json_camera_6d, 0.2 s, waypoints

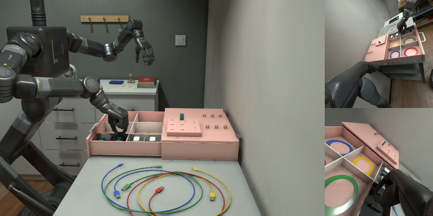R -173 99 1146, 4 95 31, 100 -4 -2, 5, tips 15 33 124, 16 59 125, 7 45 63, -10 43 56, -21 40 52. L -115 -260 1580, 0 95 31, -53 -26 81, 96, tips 15 12 123, 21 -106 124, 4 -106 125, -13 -107 122, -28 -104 102. Base. Camera 1324, 0 -95 -31
{"right": {"position": [-0.173, 0.099, 1.146], "rotation": [0.010, -0.306, 0.952, 0.999, -0.039, -0.022], "gripper": 0.005, "thumb": [0.015, 0.033, 0.124], "index": [0.016, 0.059, 0.125], "middle": [0.007, 0.045, 0.063], "ring": [-0.010, 0.043, 0.056], "little": [-0.021, 0.040, 0.052]}, "left": {"position": [-0.115, -0.260, 1.580], "rotation": [-0.846, 0.164, -0.508, -0.534, -0.258, 0.805], "gripper": 0.096, "thumb": [0.015, 0.012, 0.123], "index": [0.021, -0.106, 0.124], "middle": [0.004, -0.106, 0.125], "ring": [-0.013, -0.107, 0.122], "little": [-0.028, -0.104, 0.102]}, "base": [0.000, 0.000, 0.000]}

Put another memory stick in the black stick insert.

{"right": {"position": [-0.173, 0.106, 1.148], "rotation": [0.010, -0.306, 0.952, 0.999, -0.039, -0.023], "gripper": 0.000, "thumb": [0.017, 0.045, 0.120], "index": [0.018, 0.048, 0.121], "middle": [0.007, 0.045, 0.062], "ring": [-0.010, 0.044, 0.055], "little": [-0.020, 0.040, 0.053]}, "left": {"position": [-0.115, -0.260, 1.580], "rotation": [-0.846, 0.164, -0.508, -0.534, -0.258, 0.805], "gripper": 0.096, "thumb": [0.015, 0.012, 0.123], "index": [0.021, -0.106, 0.124], "middle": [0.004, -0.106, 0.125], "ring": [-0.013, -0.107, 0.122], "little": [-0.028, -0.104, 0.102]}, "base": [0.000, 0.000, 0.000]}
